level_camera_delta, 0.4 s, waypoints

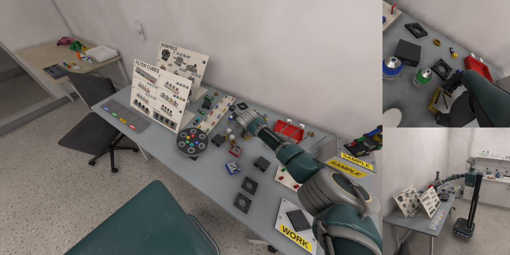R 312 590 438, 1 100 1, 83 -1 55, 46, tips 15 15 124, 24 77 125, 6 77 125, -9 40 60, -21 39 54. Base. Head 47 51. Camera 610, 0 78 63, 100 0 0

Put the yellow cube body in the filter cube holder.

R500475500500498500485t502526495i499487498m500487497r499501498l500501498
